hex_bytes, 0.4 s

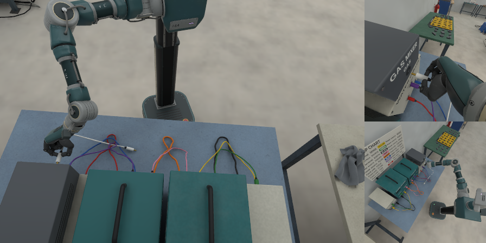R -383 861 312, -1 88 -48, -100 1 5, 2, tips 17 34 106, 18 58 108, 7 45 63, -10 43 55, -22 42 51. Base. Camera 1108, 7 87 49, 100 -8 0

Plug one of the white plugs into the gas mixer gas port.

8268458437DB80D851FFF800800800800800800800800800800800800800800800800800800
